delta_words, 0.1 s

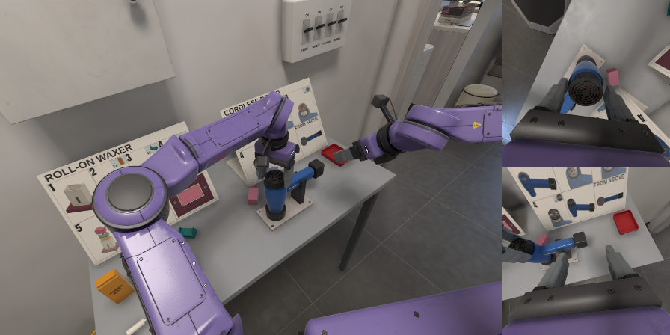R 236 404 489, -32 72 61, 88 0 47, 70. L 31 464 466, 0 100 0, -85 0 53, 69. Base. Camera 640, -5 67 74, 100 8 0

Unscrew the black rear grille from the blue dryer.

R right 0 L right 0 ccw 1 B500500500
